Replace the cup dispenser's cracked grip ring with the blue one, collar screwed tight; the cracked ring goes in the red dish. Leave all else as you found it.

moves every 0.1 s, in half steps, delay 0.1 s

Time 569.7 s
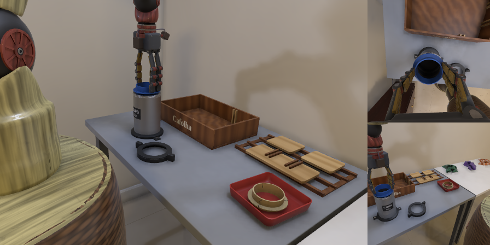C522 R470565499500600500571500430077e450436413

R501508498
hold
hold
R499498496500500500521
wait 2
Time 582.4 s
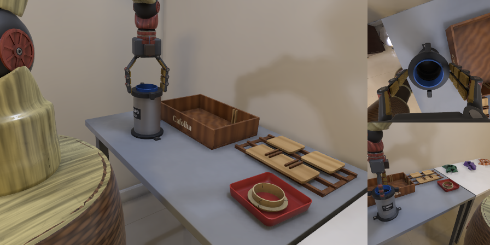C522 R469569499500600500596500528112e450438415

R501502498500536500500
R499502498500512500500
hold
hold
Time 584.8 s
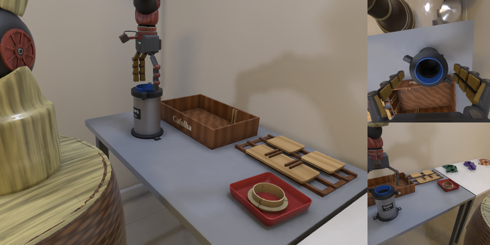C522 R470566498500600500442500581131e450436414

R501494496500400500500
R501500496500402500460
R501518498500410500460
R501532498500424500460
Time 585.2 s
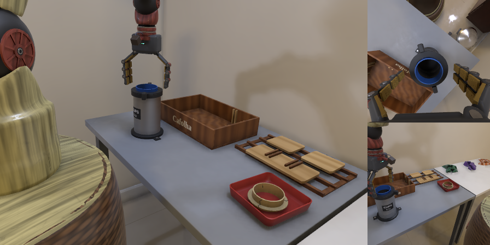C522 R470566498500600500404500529131e450436414

R499524498500454500500
R499506498502484499460
R501496496502498499460
R500494494500502500460
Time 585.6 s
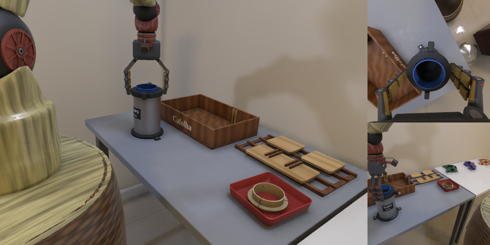C522 R470572499500600500400500491112e450439416

R500496494500502500490
R500496494500506500490
R500496494500526500490
R500496494500552500500
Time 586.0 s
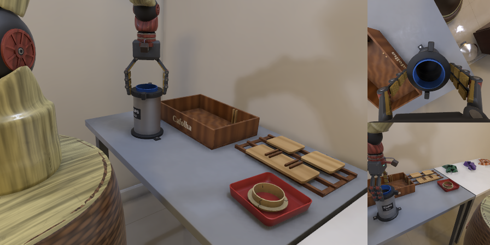C522 R470571499500600500400500495112e450439416

R500496494500580500500
R500496494500598500500
R500496494500606500500
R498496494500606500500
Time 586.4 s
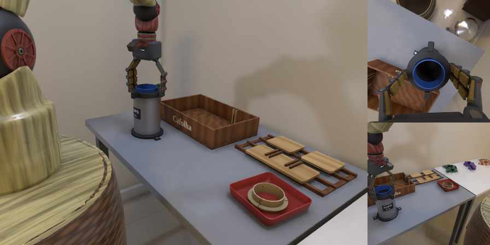C522 R470572499500600500416500554112e451439416

R498496494500606500500
R499496496500608500500
R499496496500608500500
R497496497500608500500
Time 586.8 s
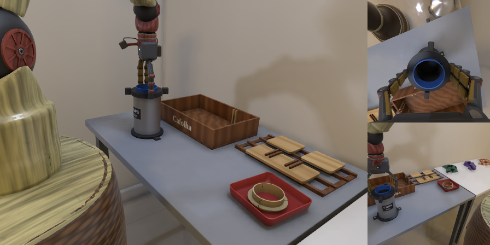C522 R470572498500600500479500598112e451439416

R497496497500608500500
R497496497500608500500
R498496499500608500500
R498496499500606500500
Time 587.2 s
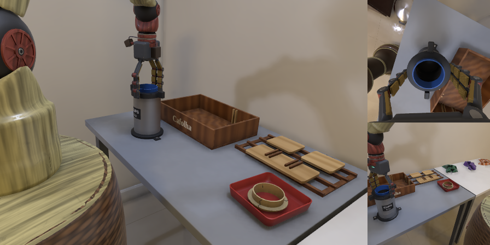C522 R470572498500600500556500583112e451439416

R498496499500606500500
R498496501500604500500
R498496501500588500500
R500496500500568500520
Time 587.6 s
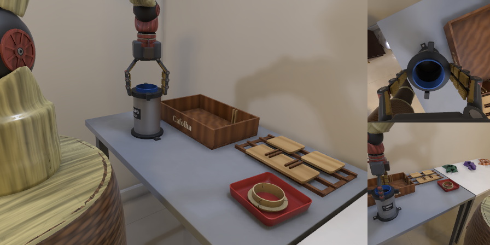C522 R470572498500600500598500521112e451439416

R500496500500538500500
R500496500502514499500
hold
hold
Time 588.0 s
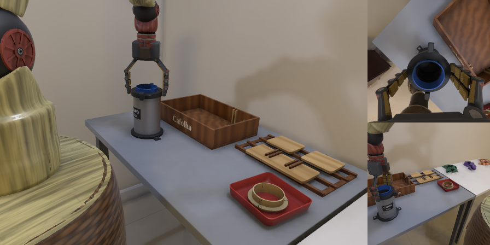C522 R469572499501600500600499497117e450439416

hold
hold
hold
hold
hold
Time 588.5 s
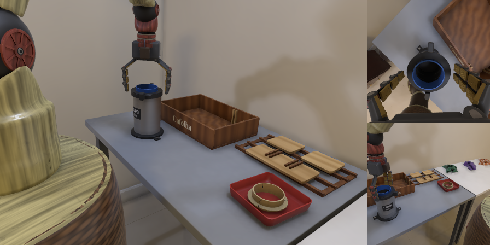C522 R470572498501600500600500497132e450439416

R499476498500468500500
R501458498500432500500
R501464498500408500500
R501488496498396501500
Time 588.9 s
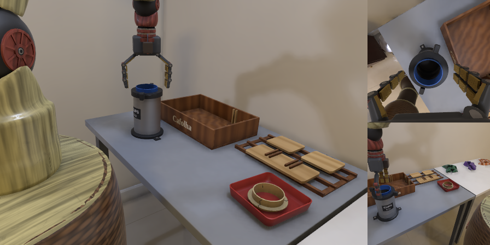C522 R470567499501600501595499530132e450437414

R499498498498392501500
R499498498501392502500
R501496496501392502500
R501496496500392500500
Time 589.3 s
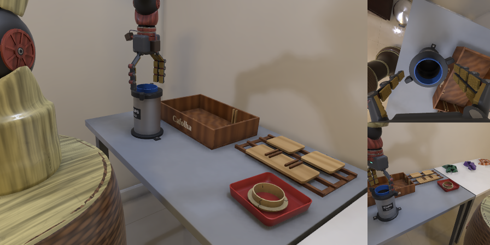C522 R469567499500600500543500590132e450436414

R501496498500390500500
R501496498500390500500
R501496498502392499500
R499496496502392499500
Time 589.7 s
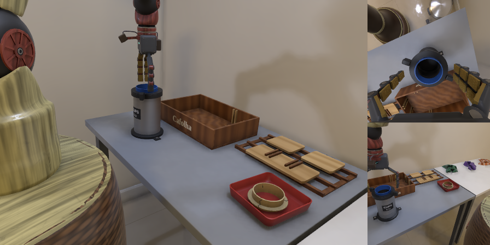C522 R470567499500600499463501593132e450437414

R499496496500392500500
R501496496500392500500
R501498498500392500500
R501498498500392500500
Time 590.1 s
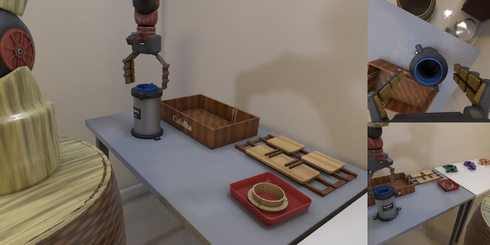C522 R470566498500600500407500536132e450436414

R501496498500390500500
R501496498500390500500
R499496496500392500500
R499496496500392500500
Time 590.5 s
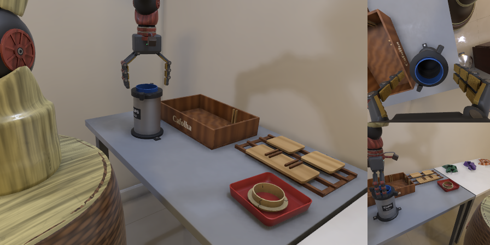C522 R470567498500600500411500455132e450436414

R501496498500392500500
R501496498502392499500
R501496498502392499500
R499496496500392500500
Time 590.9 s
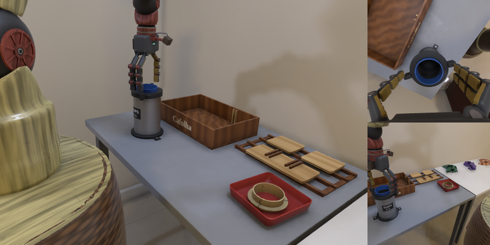C522 R470566499500600500472500404132e450436414

R499496496500390500500
R499500498500392500460
R501518498500404500460
R501532496500422500460
